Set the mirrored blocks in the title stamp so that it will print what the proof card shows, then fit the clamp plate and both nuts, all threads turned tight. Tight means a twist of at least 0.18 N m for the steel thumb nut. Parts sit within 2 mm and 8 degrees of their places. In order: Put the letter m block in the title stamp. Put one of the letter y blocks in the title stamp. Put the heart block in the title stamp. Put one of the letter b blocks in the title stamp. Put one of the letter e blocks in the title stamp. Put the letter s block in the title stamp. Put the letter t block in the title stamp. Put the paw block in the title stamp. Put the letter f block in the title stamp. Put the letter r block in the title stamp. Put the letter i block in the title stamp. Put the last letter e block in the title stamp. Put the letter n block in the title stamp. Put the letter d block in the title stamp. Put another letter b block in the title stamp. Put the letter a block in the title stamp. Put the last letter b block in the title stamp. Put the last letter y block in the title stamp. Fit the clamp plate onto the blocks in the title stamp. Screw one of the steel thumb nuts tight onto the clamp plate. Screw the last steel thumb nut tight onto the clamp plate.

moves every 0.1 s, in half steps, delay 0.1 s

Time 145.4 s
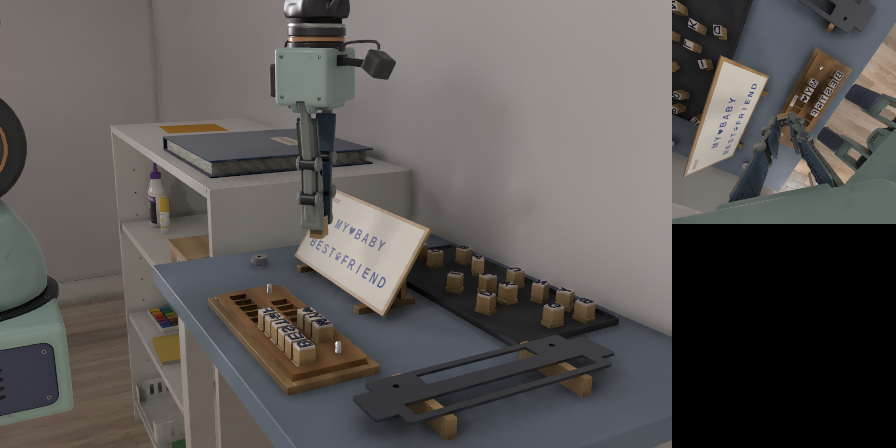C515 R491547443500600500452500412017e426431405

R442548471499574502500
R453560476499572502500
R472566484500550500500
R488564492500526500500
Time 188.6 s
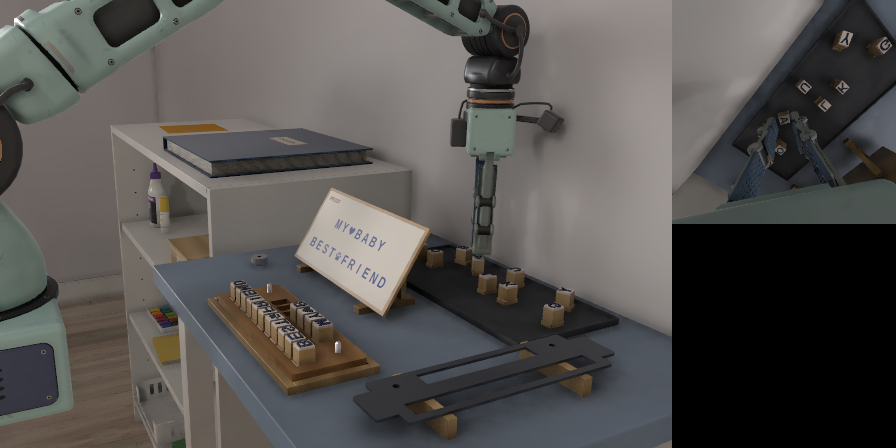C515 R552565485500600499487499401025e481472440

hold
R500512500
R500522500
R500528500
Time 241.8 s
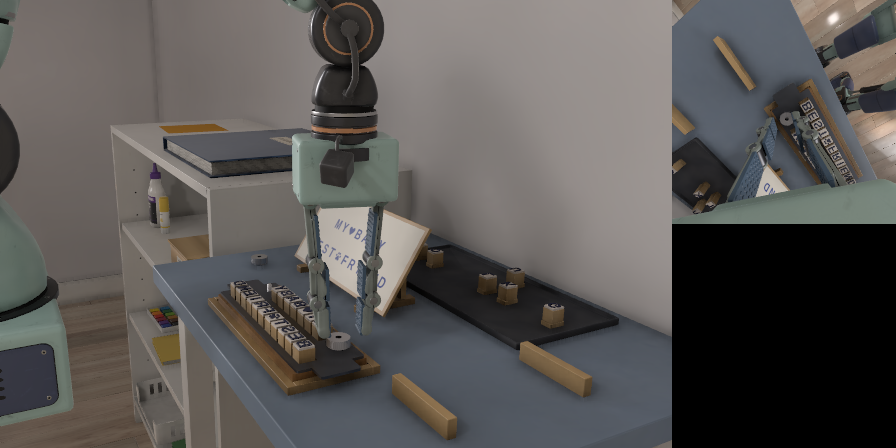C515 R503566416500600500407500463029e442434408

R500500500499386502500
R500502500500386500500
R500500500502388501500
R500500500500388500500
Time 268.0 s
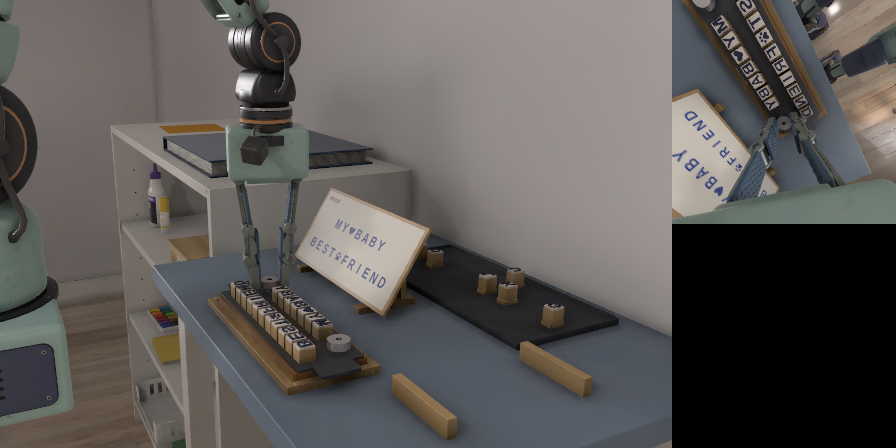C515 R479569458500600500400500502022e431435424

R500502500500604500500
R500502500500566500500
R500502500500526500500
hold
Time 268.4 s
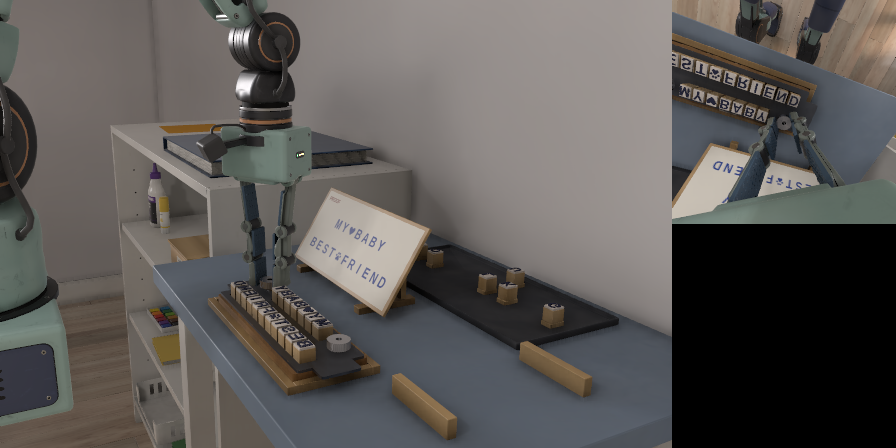C515 R479569458500600500414500551022e430435425

hold
R500502500500498500510
R500502500500498500506
hold
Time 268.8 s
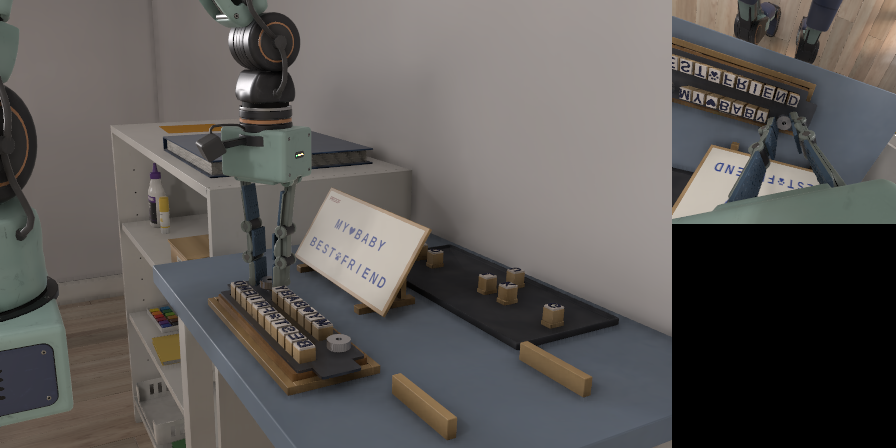C515 R479569458500600500414500551028e430435426

hold
R500498500500492500500
R500490500500454500500
R502484501500410500500
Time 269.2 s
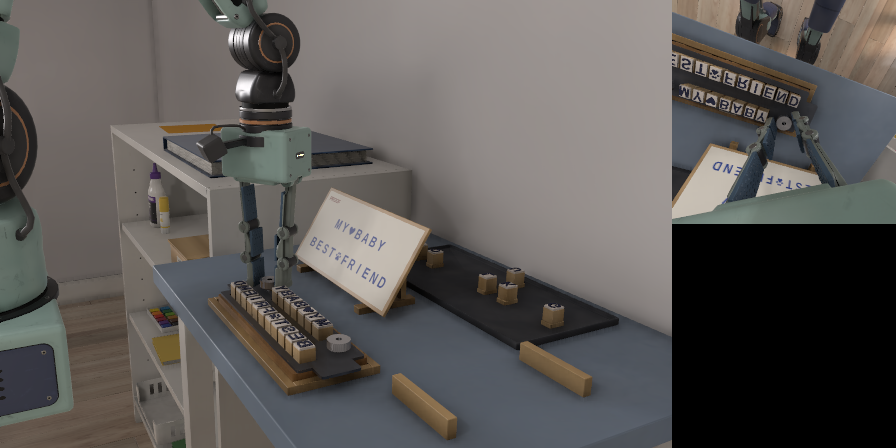C515 R479569458500600500407500538029e430435424

R502484501500390500500
R502490501500386500500
R504494505500388500500
R506498506500388500500
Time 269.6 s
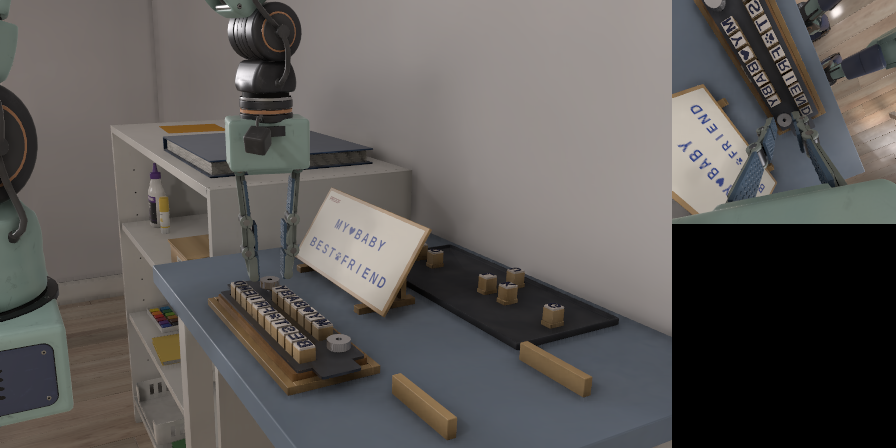C515 R480566458500600500410500457029e431434421

R506500506500388500500
R505500503500386500500
R503500502500388500500
R502502501500386500500
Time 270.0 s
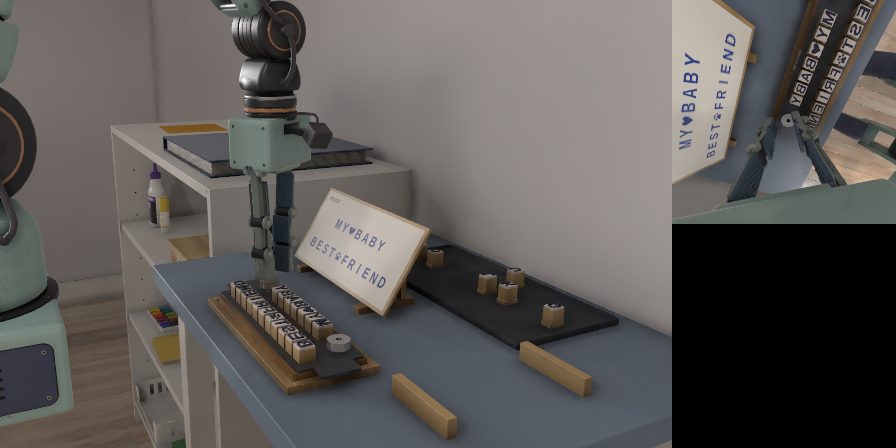C515 R481566459500600500471500404029e433434420

R500502500500384500500
R498500499500386500500
R500500500500388500500
R500500500500388500500
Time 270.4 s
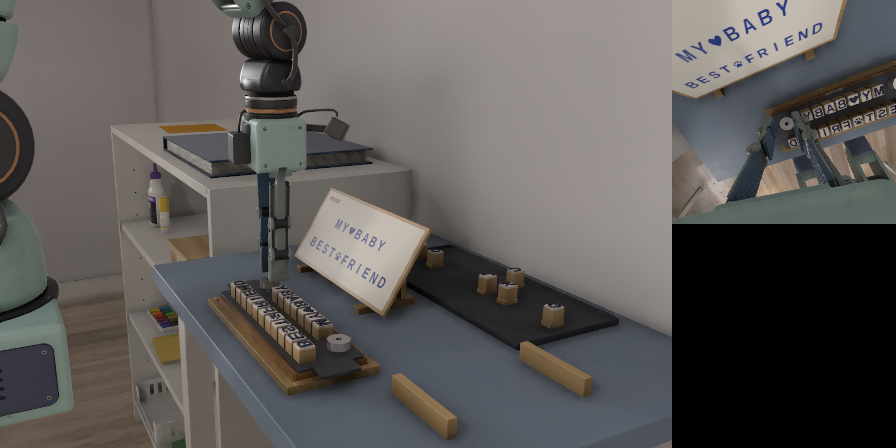C515 R481566459500600500554500416029e435434418

R500500500500388500500
R500500500500386500500
R500500500498388499500
R500500500498388499500
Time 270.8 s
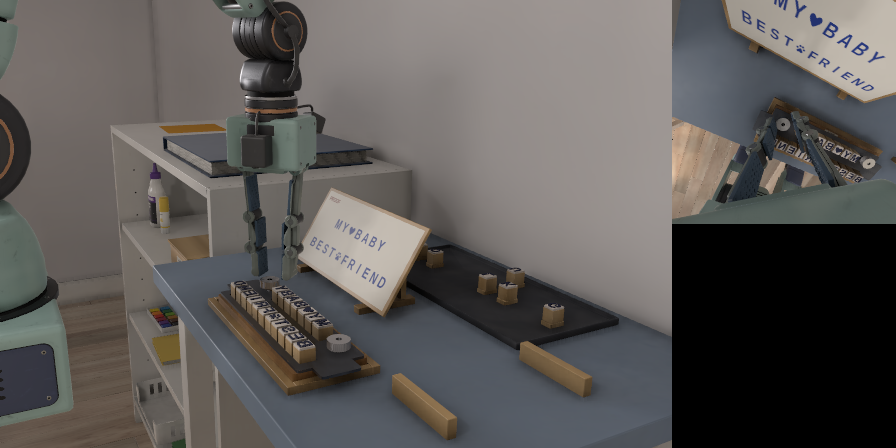C515 R481566459500600500599500483029e436434417

R497500498500386500500
R496500495500388500500
R494500494500388500500
R495500497500386500500e498498496
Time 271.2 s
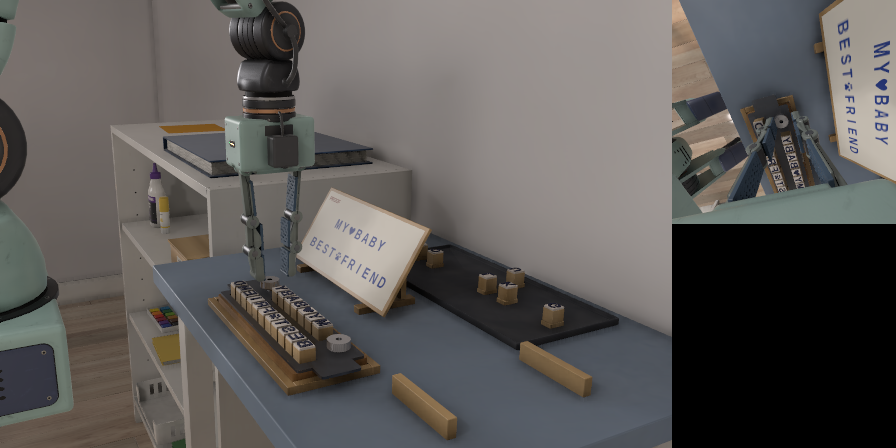C515 R480566458501600500578500562029e437434415

R497504498500386500500
R497508498500388500500
R498512496499388502500
R499514497500394500485
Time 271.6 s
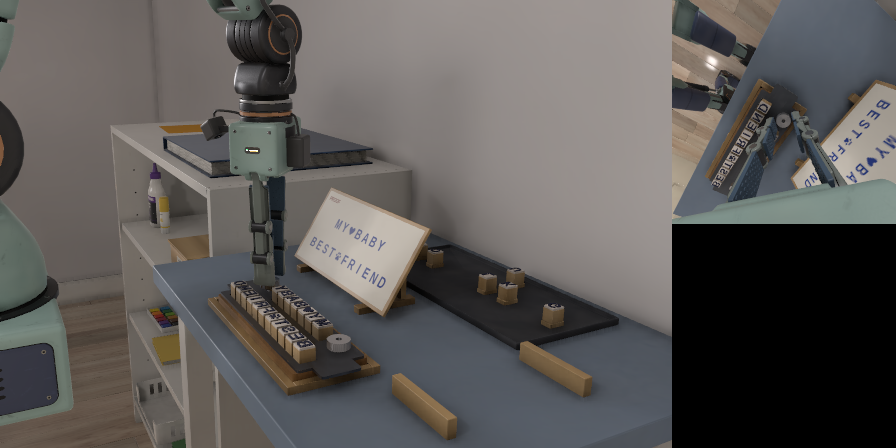C515 R480568458500600499504501600029e438434414

R500510500500434500500
hold
hold
R500502500500508500500
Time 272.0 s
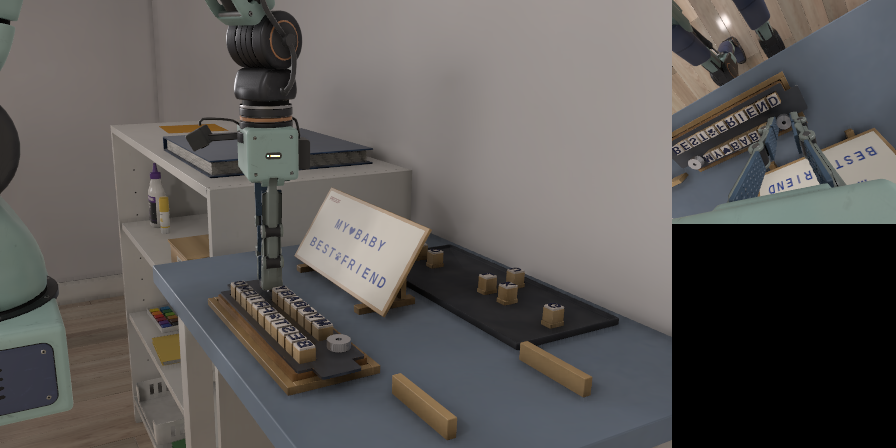C515 R480569458500600499475501597022e439434414

R500502500500548500500
R500504500500592500500
R500504500500612500500
R500504500500618500500
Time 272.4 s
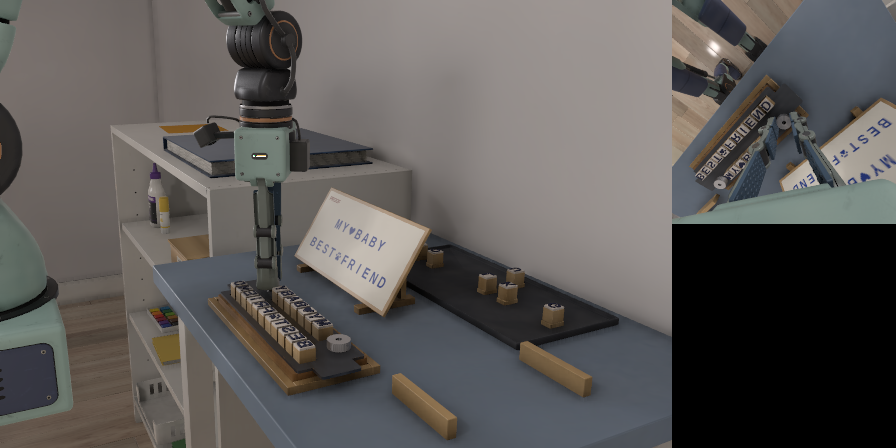C515 R480569458500600499529500596022e439434415

R500504500500618500500
R500504500500618500500
R500504500500618500500
R500504500500618500500
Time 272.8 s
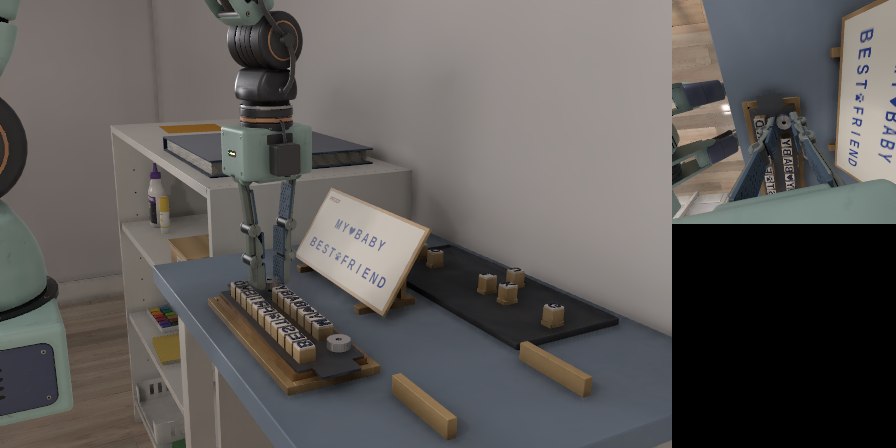C515 R479569458500600500591500541022e437434417

R500504500500620500500
R500504500500618500500
R500504500500618500500
R500504500500618500500
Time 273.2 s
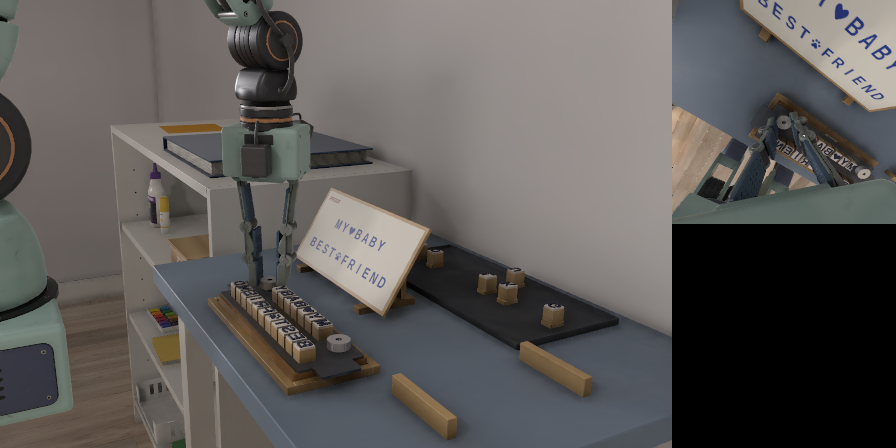C515 R479569458500600500590500457022e436434418

R500504500500618500500
R500504500500618500500
R500504500500618500500
R500504500500618500500
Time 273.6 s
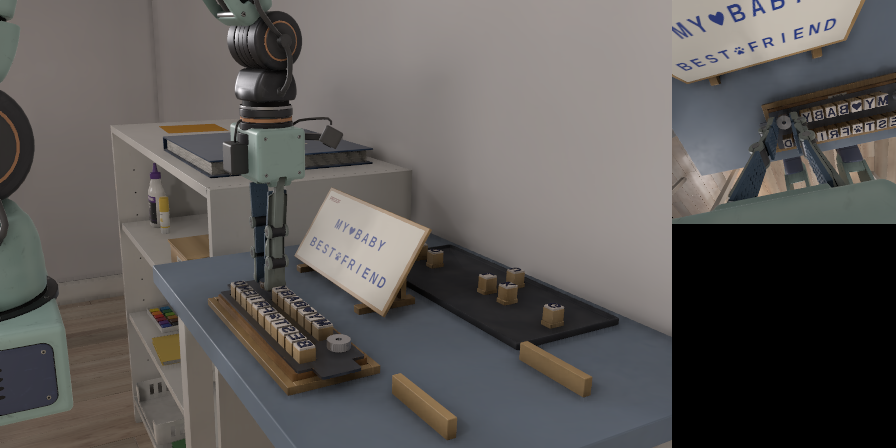C515 R479569458500600500527500404022e434434420

R500504500500618500500
R500504500500620500500
R500504500500618500500
R500504500500618500500e488504518
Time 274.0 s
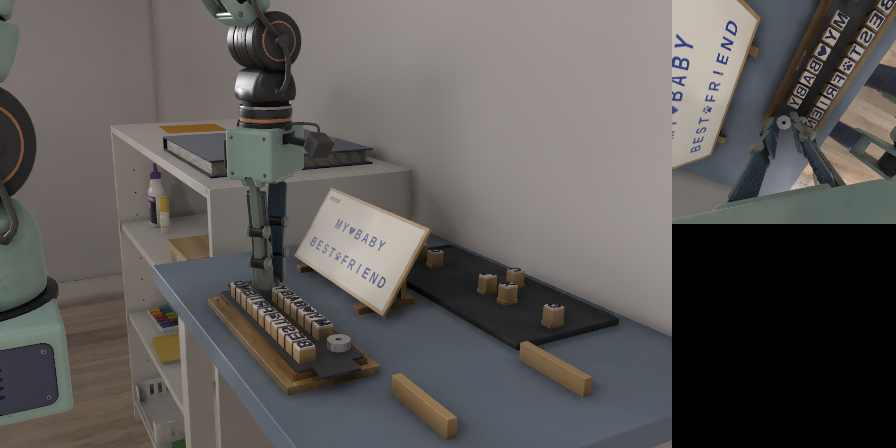C515 R479569458500600500445500417022e433435422

R500504500500618500500
R500504500500618500500
R500504500500618500500
R500504500500620500500
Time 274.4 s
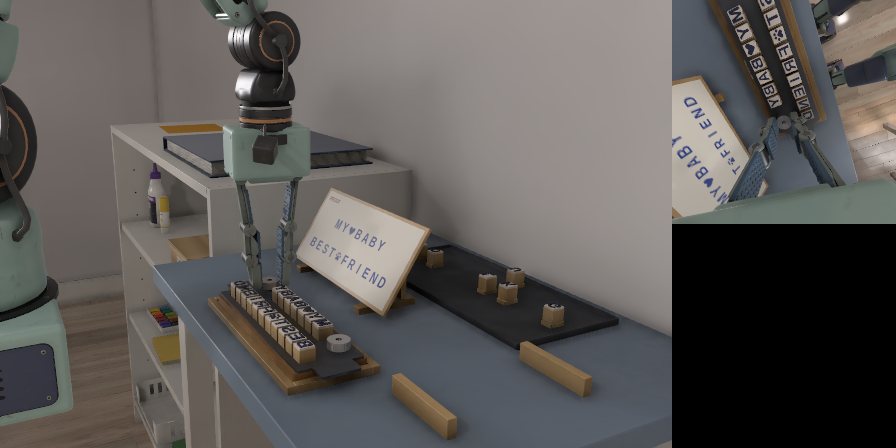C515 R479569458500600500401500488022e430435425

R500504500500618500500
R500504500500610500500
R500504500500572500500
hold
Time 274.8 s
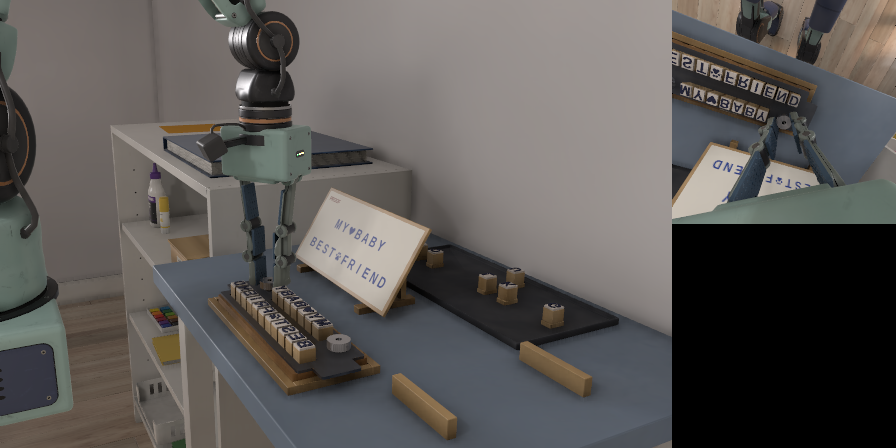C515 R479569458500600500417500556022e428435427

hold
hold
R500504500500504500510
R500504500500504500506
hold
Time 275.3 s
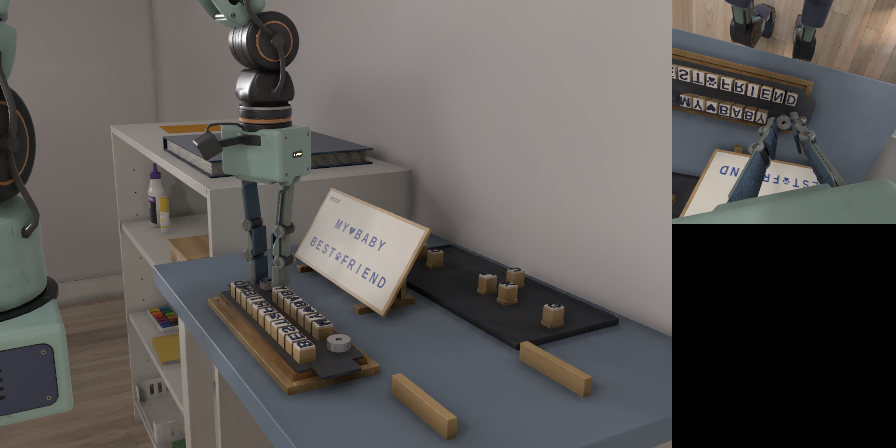C515 R479569458500600500419500558027e428436428

hold
R500494500500474500500
R500486500500428500500
R502484501500396500500
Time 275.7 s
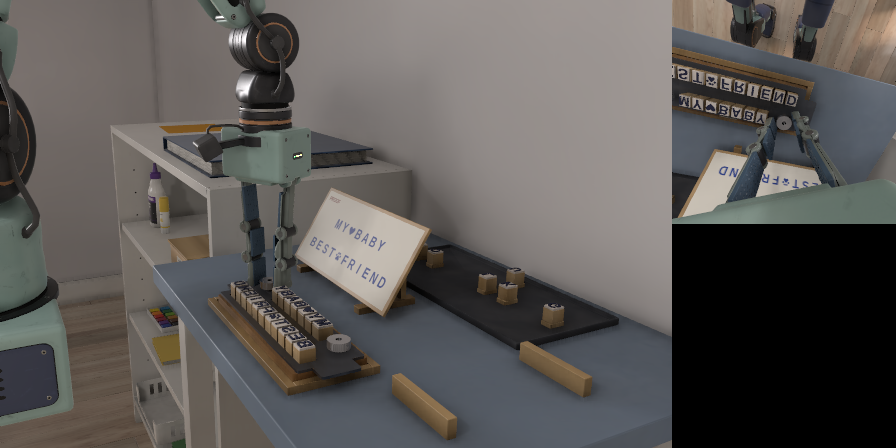C515 R479569458500600500411500546029e428435426

R504486505500386500500
R507492507499388502500
R509496508500384500500
R511500509500384500500
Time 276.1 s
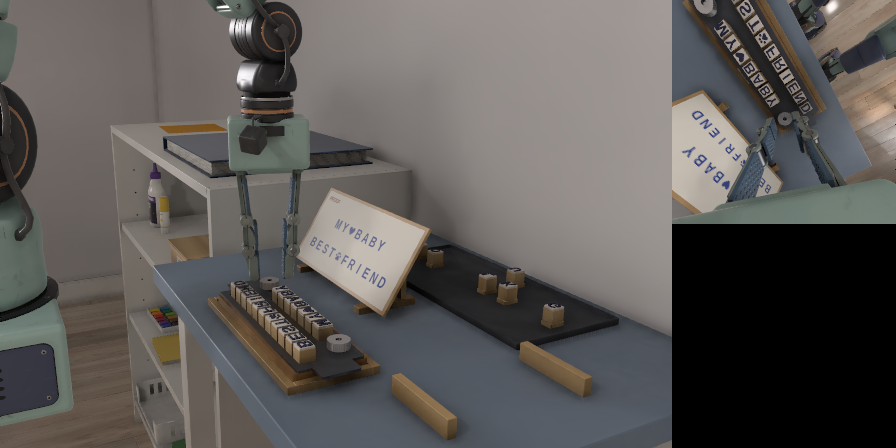C515 R480566459500600500407500464029e430435423

R511500509500386500500
R509500508500386500500
R503500502500386500500
R500500500500384500500
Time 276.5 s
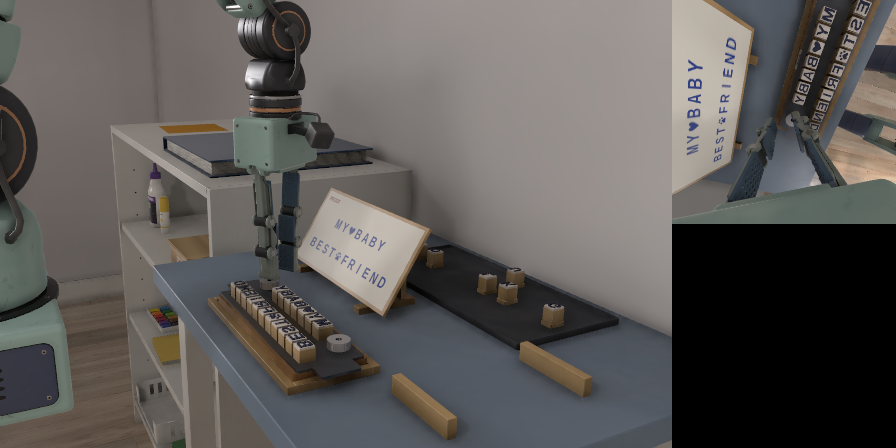C515 R482566461500600500466500406029e433435422

R500500500500386500500
R500500500500386500500
R500500500500384500500
R500502500500384500500
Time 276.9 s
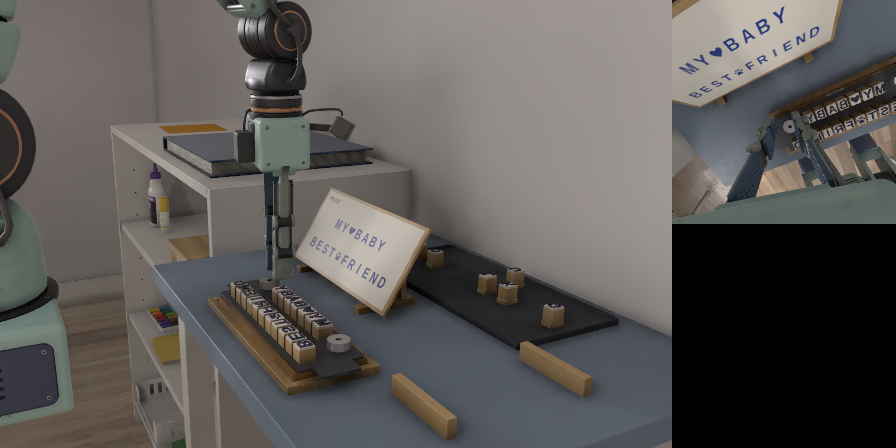C515 R482566460500600500549500413029e435435420

R500500500500384500500
R500500500499386502500e503500499
R500500500500386500500
R497502498500384500500
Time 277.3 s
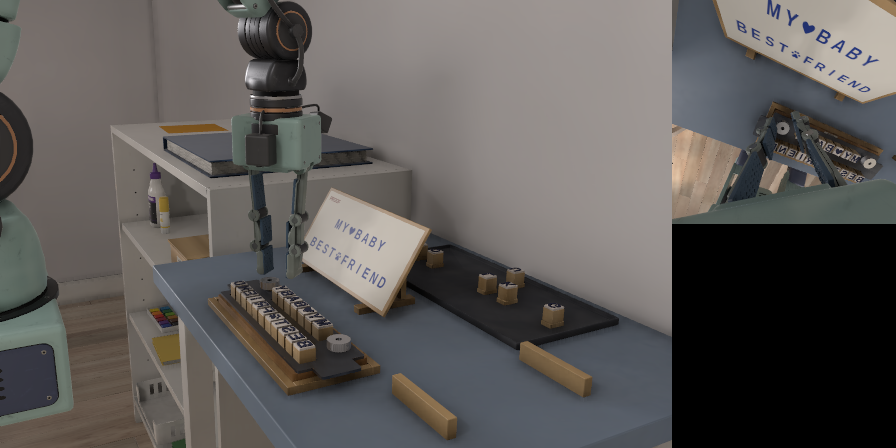C515 R482566461500600500598500480029e436435419

R493500493500384500500
R489500491500384500500
R489500491500386500500
R491502492500386500500
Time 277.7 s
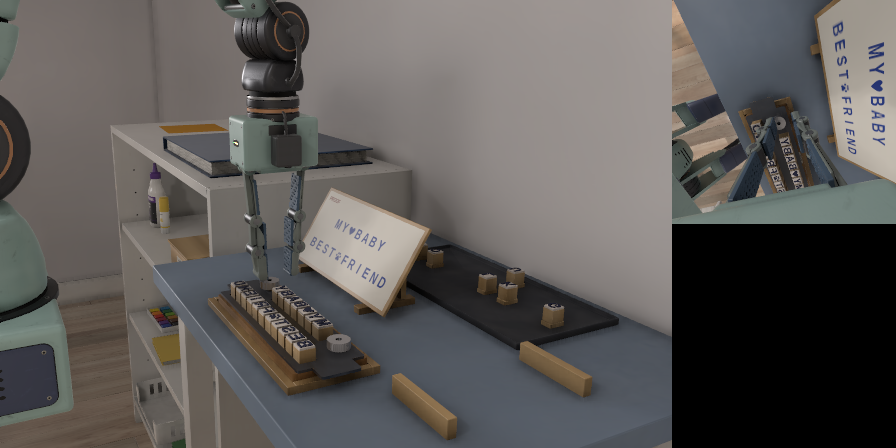C515 R481566459500600500579500561029e436434416

R493506493500384500500
R496510495500386500500
R498514499500386500500
R500514500500412500485
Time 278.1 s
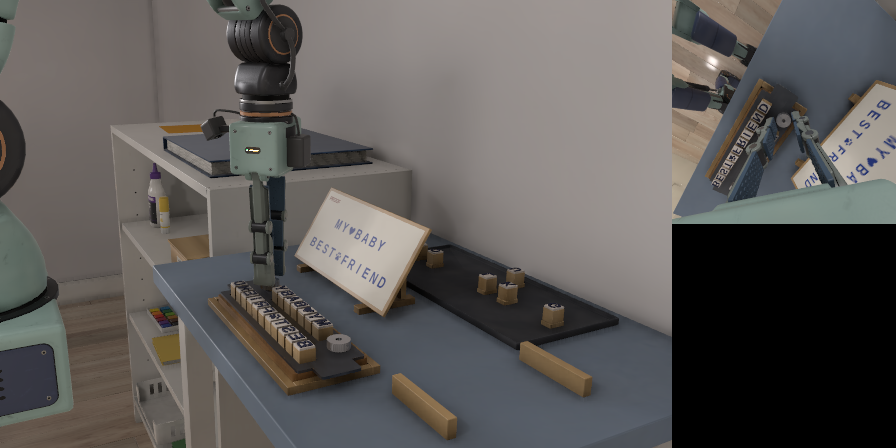C515 R480568458500600500505500600029e438434415

R500508500500458500500
R500502500500488500500
hold
R500500500500526500500
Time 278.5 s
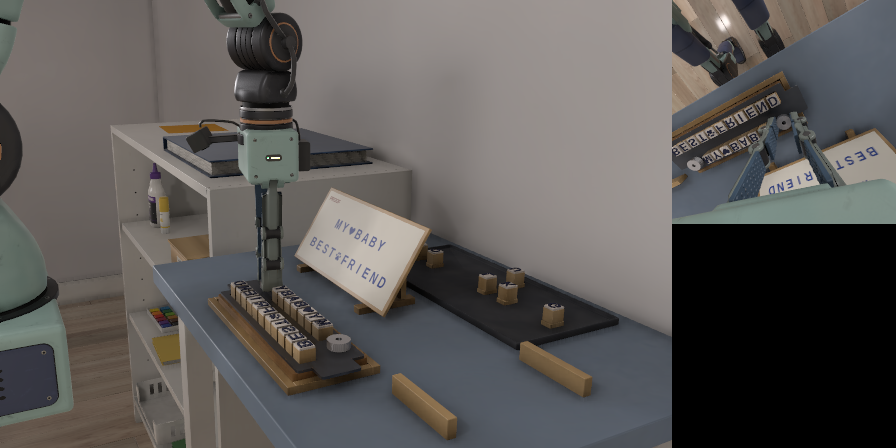C515 R480569458500600499475501597023e439435415

R500500500500572500500
R500500500500606500500
R500502500500616500500
R500502500500616500500
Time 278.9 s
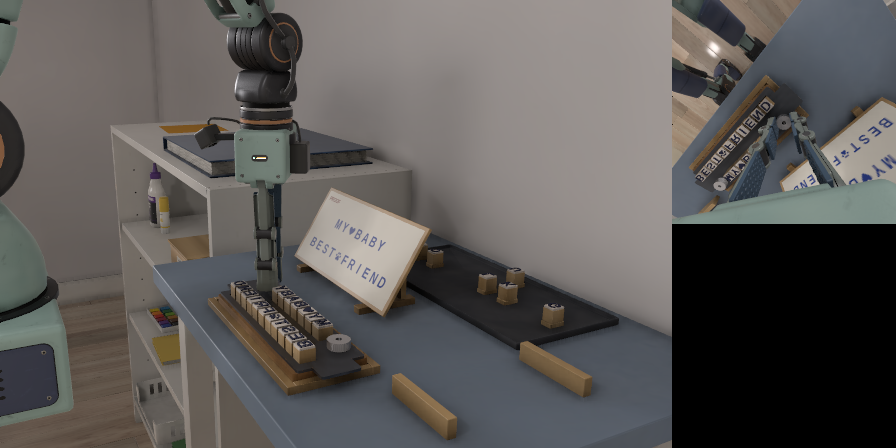C515 R480569458500600500531500595022e438435416

R500502500500616500500
R500502500500616500500
R500502500500618500500
R500502500500616500500
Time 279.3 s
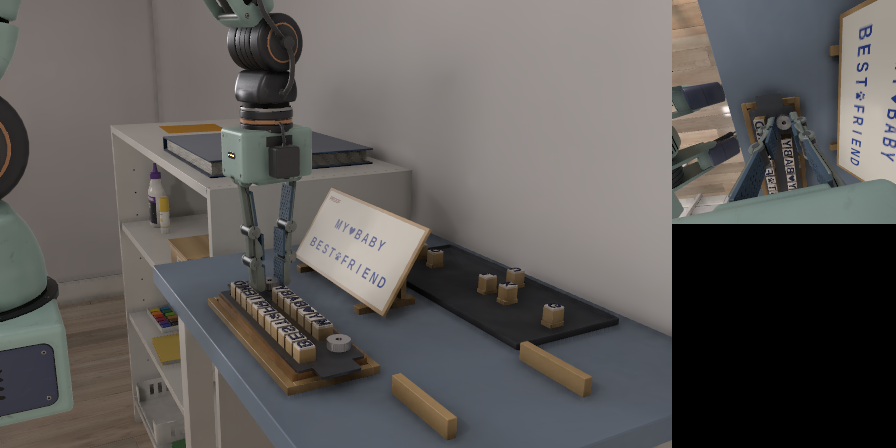C515 R479569458500600500593500538022e437435418

R500502500500614500500
R500502500500616500500
R500502500500616500500e489500517
R500502500500618500500
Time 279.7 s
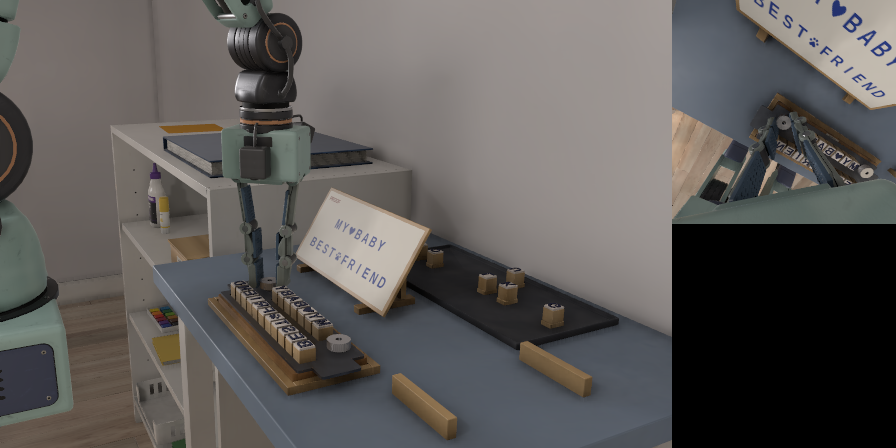C515 R479569458500600500589500455022e435435420

R500502500500618500500
R500502500500618500500
R500502500500616500500
R500502500500614500500
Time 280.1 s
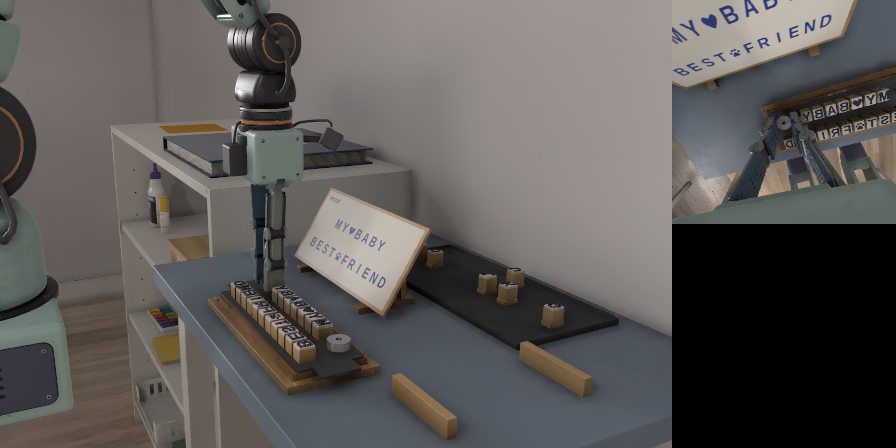C515 R479569458500600500522500403022e433435422

R500502500500616500500
R500502500500618500500
R500502500500616500500
R500502500500614500500
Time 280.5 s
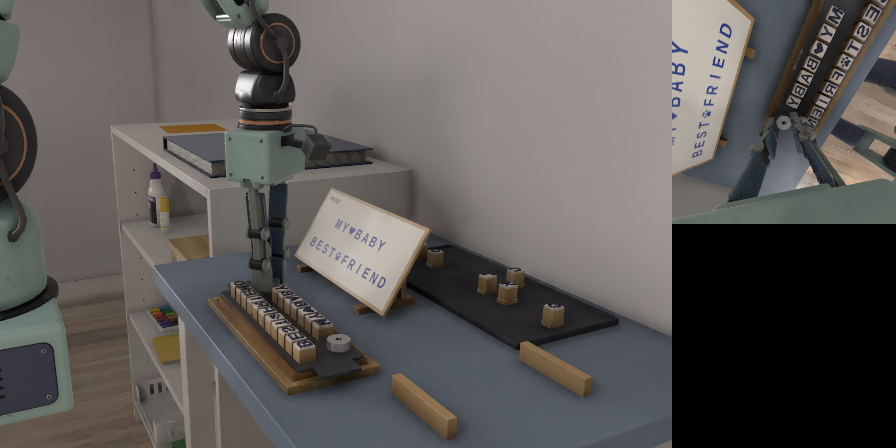C515 R479569458500600500440500420022e431435424

R500502500500614500500
R500502500500616500500
R500502500500618500500
R500502500500616500500
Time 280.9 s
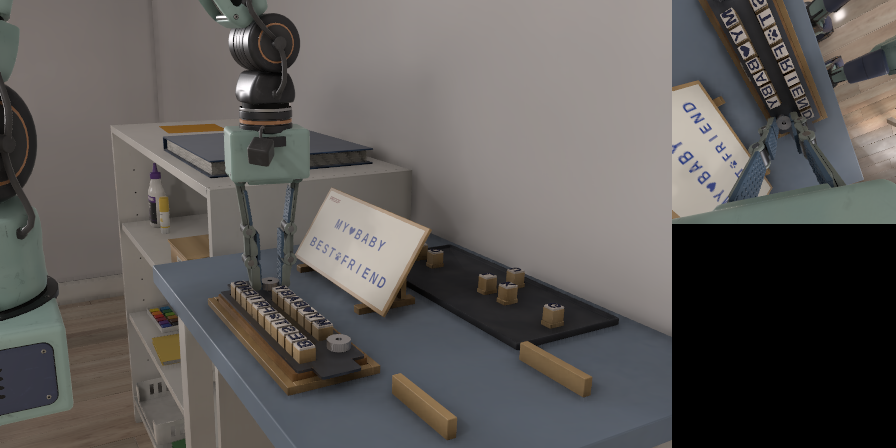C515 R479570458500600500400500494022e429435427

R500502500500616500500
R500502500500592500500
R500502500500544500500
hold
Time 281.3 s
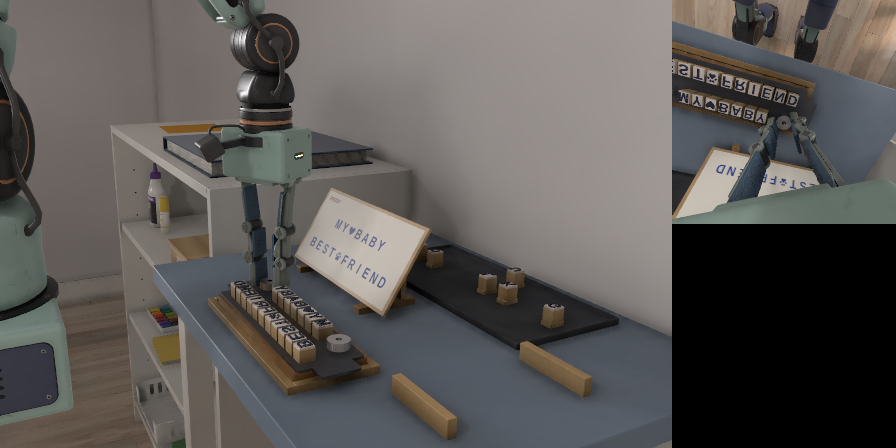C515 R479570458500600500421500561022e426436430

hold
R500502500500500500510
R500502500500500500506
hold
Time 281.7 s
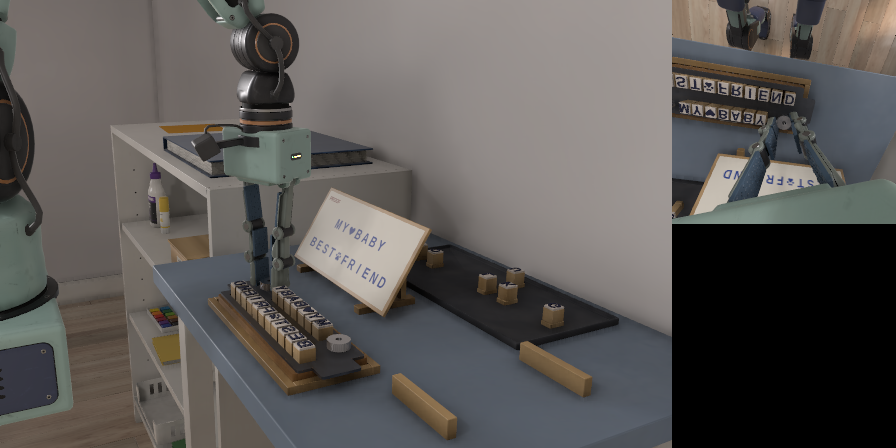C515 R479570458500600500422500563027e426436430

hold
R500498500500490500500
R500490500500450500500
R500482500500408500500
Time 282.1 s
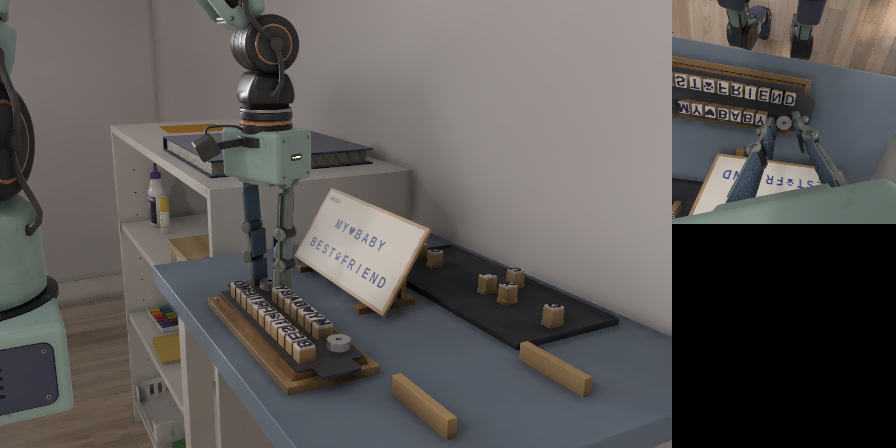C515 R479570458500600500418500557029e427436429

R503482502500388500500
R507488507500384500500
R513494513500384500500
R514498514500384500500
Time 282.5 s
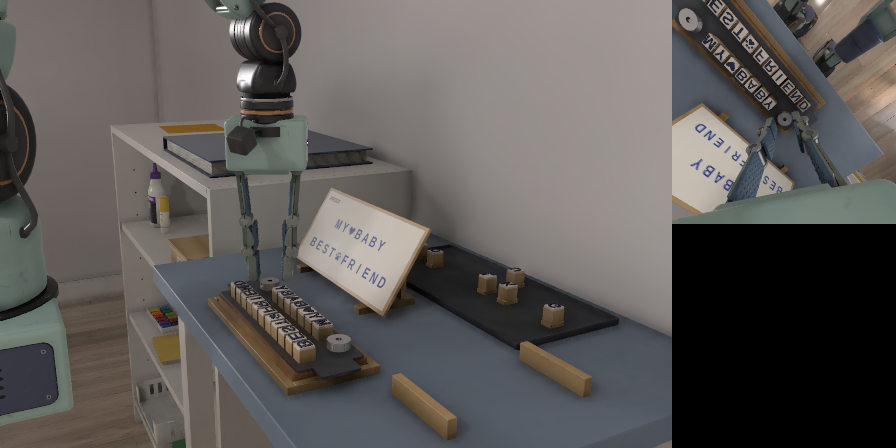C515 R480566459500600500402500479029e429435424

R516502513499382502500
R516500513500382500500
R511500509500386500500
R504500505500384500500e507502497
